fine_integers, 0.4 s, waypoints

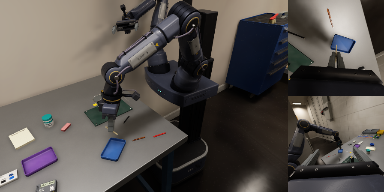R 318 -75 343, 49 87 -7, 86 -49 -11, 110. L 568 329 84, 18 5 -98, 48 87 13, 5. Camera 687 869 570, -37 -75 -54, -89 46 -4
31769,-7514,34292,-16637,-8572,-14573,11000,56844,32931,8430,7555,28810,1425,491

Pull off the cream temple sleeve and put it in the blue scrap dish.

31765,-7509,34295,-16629,-8577,-14583,11000,57227,34188,7226,16466,25847,4549,41
